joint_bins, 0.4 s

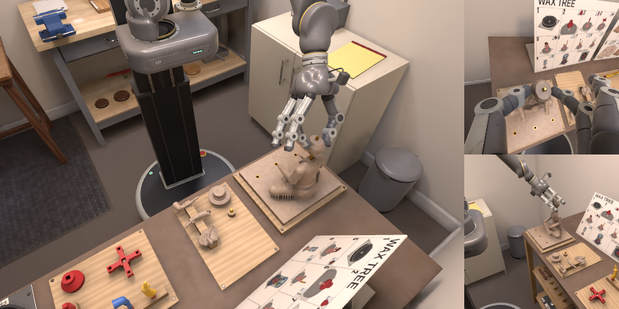R joints -74 37 -41 117 142 -23 3, 597 231 248, 61 -26 -75, -14 -97 21, 36, tips 0 -32 176, 30 95 176, 0 27 178, -30 98 175. Torso joints 919. Camera 950 -168 774, -58 28 -76, 44 90 -1

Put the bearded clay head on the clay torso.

128 132 129 127 127 131 130 35 128 128 128 128 128 128 128 128 128 128 128 128 128
